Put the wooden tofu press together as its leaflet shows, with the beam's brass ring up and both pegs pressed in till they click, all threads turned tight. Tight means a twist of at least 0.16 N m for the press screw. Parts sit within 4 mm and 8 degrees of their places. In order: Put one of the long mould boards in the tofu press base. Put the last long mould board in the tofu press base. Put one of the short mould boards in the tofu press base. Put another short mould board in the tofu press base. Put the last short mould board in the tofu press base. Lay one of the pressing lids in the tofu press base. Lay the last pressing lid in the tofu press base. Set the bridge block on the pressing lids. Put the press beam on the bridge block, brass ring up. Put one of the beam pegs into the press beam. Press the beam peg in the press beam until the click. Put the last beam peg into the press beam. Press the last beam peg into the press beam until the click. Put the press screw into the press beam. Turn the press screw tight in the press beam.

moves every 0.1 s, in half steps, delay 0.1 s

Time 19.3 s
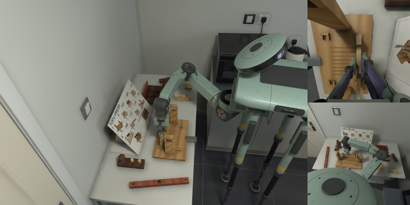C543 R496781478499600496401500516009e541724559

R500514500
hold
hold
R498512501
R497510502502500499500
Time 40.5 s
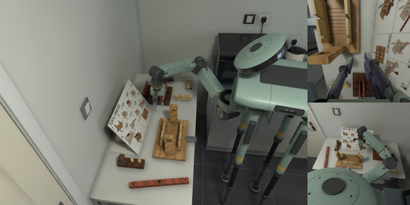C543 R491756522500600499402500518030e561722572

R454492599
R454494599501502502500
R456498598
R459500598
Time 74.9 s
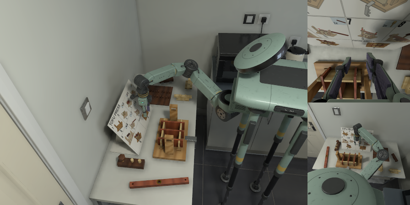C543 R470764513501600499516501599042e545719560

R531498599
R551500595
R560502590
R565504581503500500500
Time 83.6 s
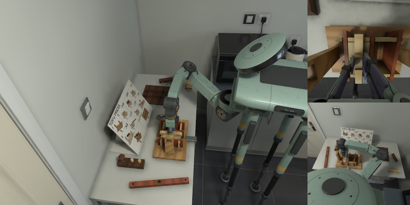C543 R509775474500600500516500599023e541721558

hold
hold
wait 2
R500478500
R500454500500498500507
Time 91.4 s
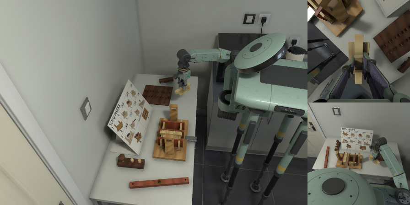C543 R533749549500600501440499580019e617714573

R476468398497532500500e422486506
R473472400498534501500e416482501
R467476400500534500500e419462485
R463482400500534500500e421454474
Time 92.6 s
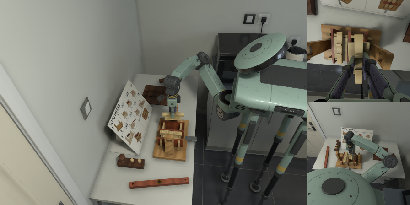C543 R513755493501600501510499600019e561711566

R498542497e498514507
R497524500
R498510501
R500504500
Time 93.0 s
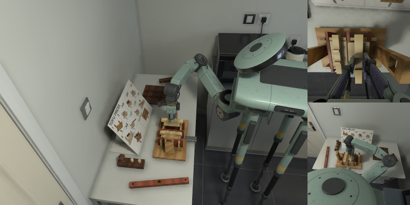C543 R512765491500600500516500599019e560714567

R500502500
R500504500
hold
R500502500
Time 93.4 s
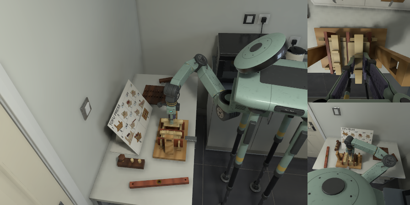C543 R512766491500600500516500599019e560715567

R500502500
R500504500
hold
hold
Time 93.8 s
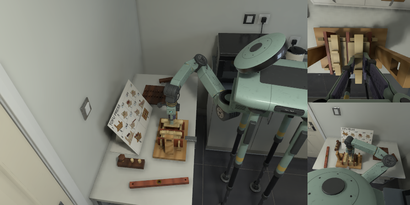C543 R512766491500600500516500599019e559715567

hold
R500508500
R500518500
R500524500
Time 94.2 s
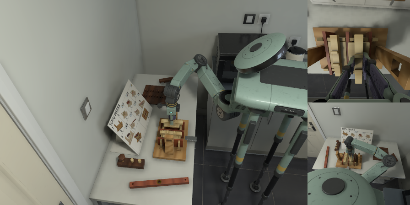C543 R512768491500600500516500599019e559715568

R500524500
R502524499
R503522500
R500514500
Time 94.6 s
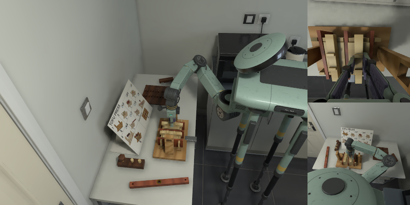C543 R512773491500600500516500599019e559717568

hold
hold
hold
R501500502500502500516
hold
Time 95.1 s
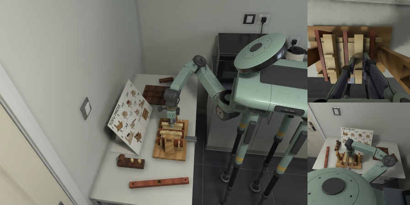C543 R512774491500600500516500599019e559718568

R500500500
hold
hold
hold
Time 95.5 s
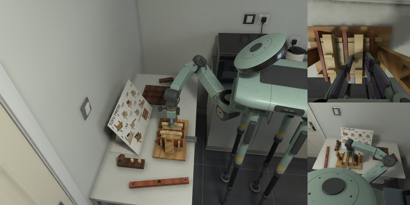C543 R512774491500600500517500599035e559718568

hold
hold
R500476500500500500515
R500450500
R499424506500496500500
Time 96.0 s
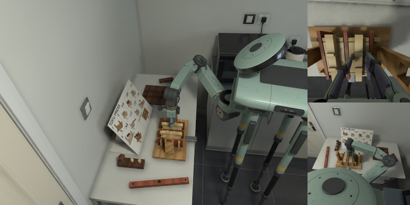C543 R512771491500600500516500599039e559717568

R501410514499494498500
R502406533499494498500
R503414555500494500500
R503438580500494500500e542512523
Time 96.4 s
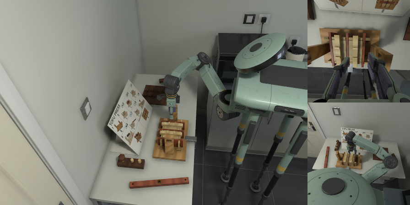C543 R512750498500600500512500599050e565711568

R504464602502494499500e548530531
R503492610502494499500e554534532
R501506614502492499500e569518526
R498516611502492499500e569510519
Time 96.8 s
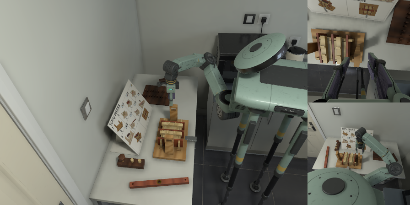C543 R513745518500600499508501600050e574716574

R497522612503494500500e570504513
R493524615501494502500e556510511
R491522614500494500500e545504507
R488522611502494499500e534500502
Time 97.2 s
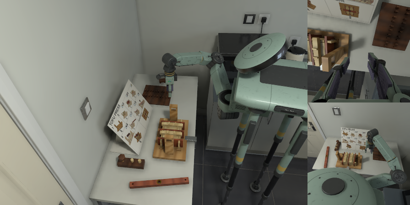C543 R511750543500600499503501600050e588718577

R487520610503494500500e521510504
R486520608503494500500e510520507
R485524614503492500500e507506502
R485526611501492502500e506494498
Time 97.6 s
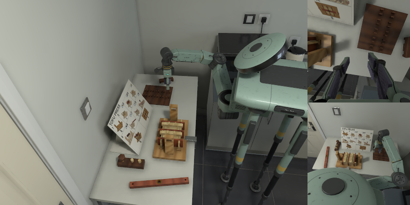C543 R508754566500600499498501600050e593721578

R488524611501494502500
R491526612503494500500
R491530612503494500500
R493532608503494500500
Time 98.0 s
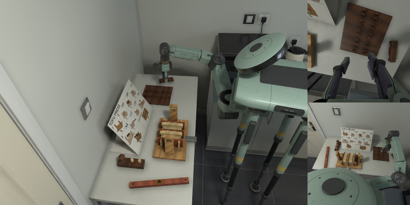C543 R506759591500600499493501600050e592722579

R496534608503494500500
R499538608503492500500
R499542608503492500500
R500544600503494500500
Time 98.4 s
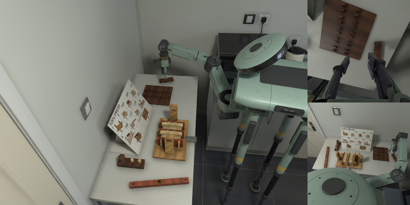C543 R505767614500600499487501599050e586727580

R501548592503494500500
R500548570
R501548552503496500500
R499536528
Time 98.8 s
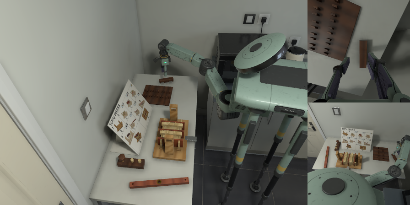C543 R505777632500600499484501599050e577732580

R498524514
R498514504
hold
R500502500
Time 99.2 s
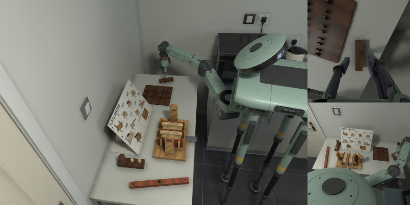C543 R505781635500600500483500599050e575735580

hold
hold
R507516502
R512534503
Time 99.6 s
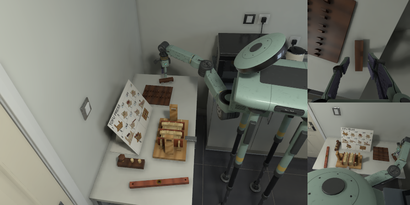C543 R505782635500600500483500599050e575735580

R512546503
R507550500
R503548500
R500544500
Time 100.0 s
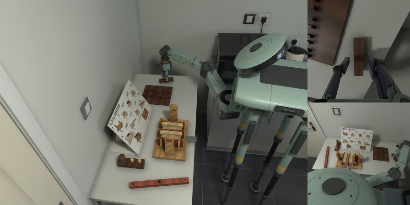C543 R507792635500600500483500599050e579740581

R500526500
hold
R500500500
R500500500500500500469
hold
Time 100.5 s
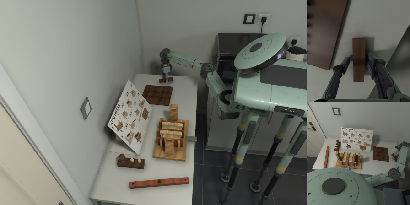C543 R507796635500600500483500599050e580743582

hold
hold
hold
hold
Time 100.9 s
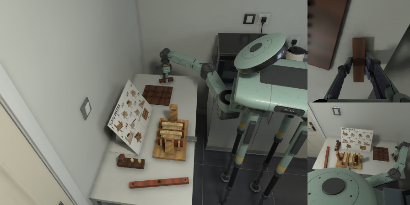C543 R507796635500600500483500599030e580743582

hold
hold
hold
hold
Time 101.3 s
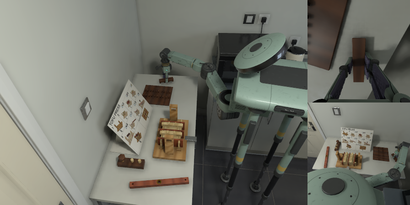C543 R507796635500600500483500599029e580743582

R500472493500496500500
R500442480500490500500
R500428453500482500500
R499430426500476500500
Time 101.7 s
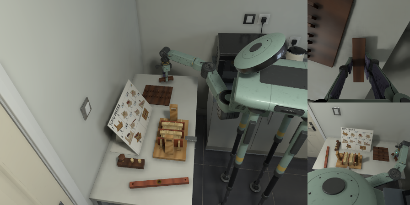C543 R507790633500600500480500598029e581740582

R499442408499476498500
R498448397497476500500
R497456392497474500500
R497462395497474500500
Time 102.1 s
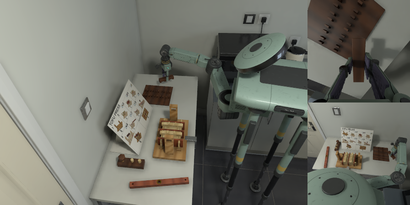C543 R507777614500600501463499593029e590733582

R497464395497476500500
R495464394497476500500e513462490
R496464391497474500500e506456488
R494462392497474500500e497466490
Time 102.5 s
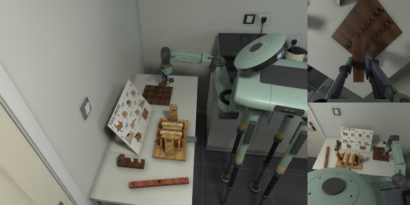C543 R507769591500600501446499584029e595726580

R491462392497474500500
R491460394499476498500
R491458394499476498500
R491456394497474500500
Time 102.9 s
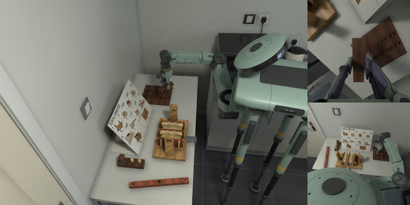C543 R506761568500600501431499572029e593720578

R492456396497474500500
R493456393500474500500
R497460395500476500500e453486487
R499464391497474500500
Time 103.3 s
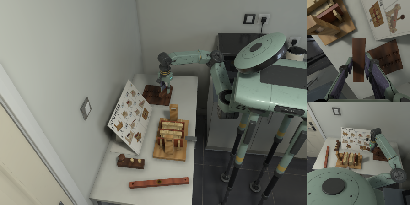C543 R505751546500600501418499558029e587714575

R500470390497474500500
R504474392499476498500
R507480390500476500500
R511488387500476500500
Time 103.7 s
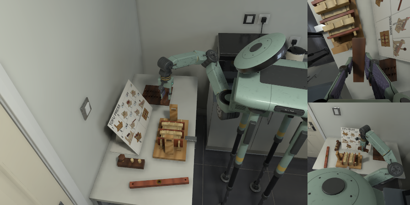C543 R505745522500600501409500541029e576710571

R512500389497476500500
R513512390497476500500e436500475
R513532400497478500500e433512477
R510548413497484500500e425534483
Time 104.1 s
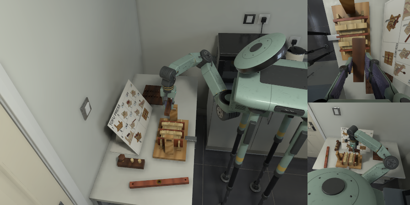C543 R508744498500600501403500524029e564706565

R508558437498492501500e440540490
R505562464
R502548483
R502534493
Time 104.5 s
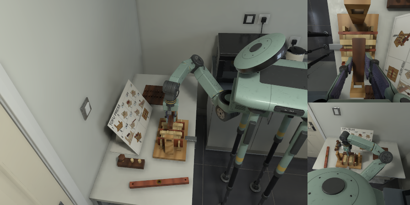C543 R510756484500600501401499516029e552712562

R500518497
hold
R498502501
hold
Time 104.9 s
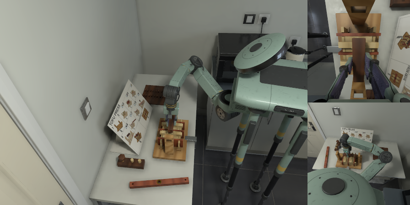C543 R511761483500600500401500516029e551714562

R500504500
hold
hold
R500500500
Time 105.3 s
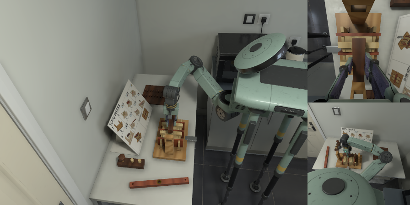C543 R511762483499600500401499516029e551714562

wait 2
R500510500
R502522499502498499500
R503528500
R501526502
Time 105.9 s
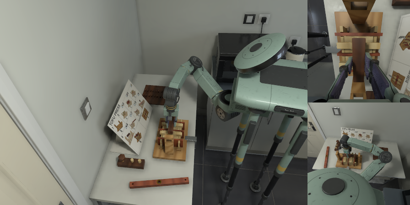C543 R511766483500600501401500515029e550716562

R500526500
R500526500
R500516500
hold
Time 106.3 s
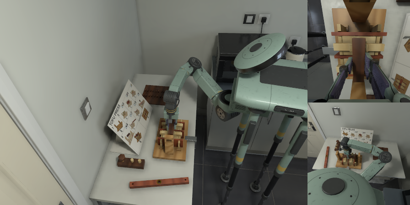C543 R511770483500600501401500516029e550717563

hold
R500502500500500500516
hold
hold
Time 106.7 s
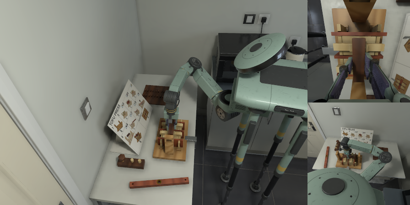C543 R511770483500600501401500515031e550717563

hold
R500500500
hold
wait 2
R500478500
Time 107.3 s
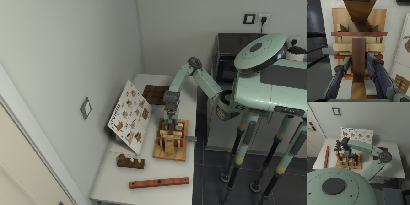C543 R511771483500600501401500515045e550718563

R503454500
R525440496
R548440491
R564456489
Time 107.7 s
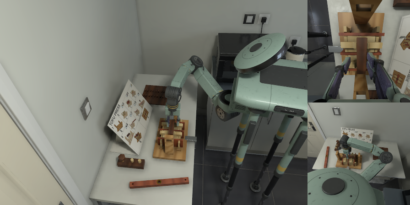C543 R514761482500600501401499516045e552714563

R569474489
R544490492
hold
hold
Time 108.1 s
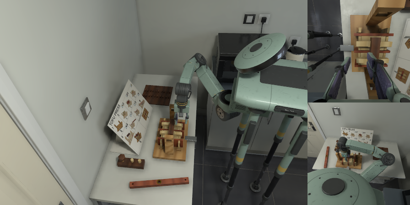C543 R526755480499600501401499516045e557710563

R500500500
hold
B498504500
B494510500
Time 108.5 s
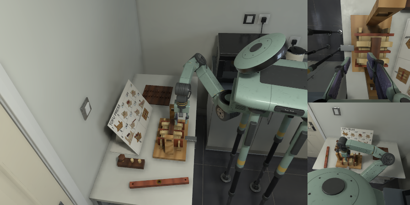C543 R526755480500600501401500516045e556710563

B490518501
B487525501
B484530501
B481534501
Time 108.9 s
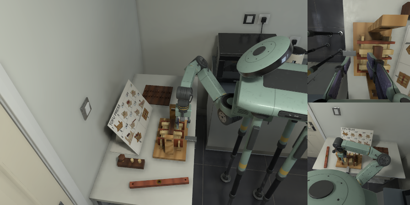C543 R527755470500600501401500515045e558710555

B479538501
B478539501
B478540501
B479538501
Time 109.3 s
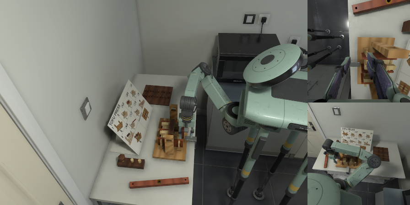C543 R530756451500600501401500515045e560710537

B480536501
B482532501
B485527500
B489521500
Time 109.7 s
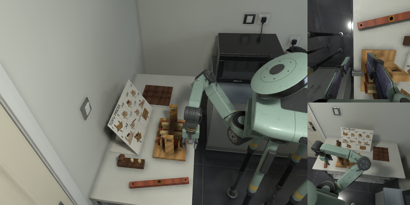C543 R533755434500600501401500515045e563710519

B492514501
B496507501
hold
hold
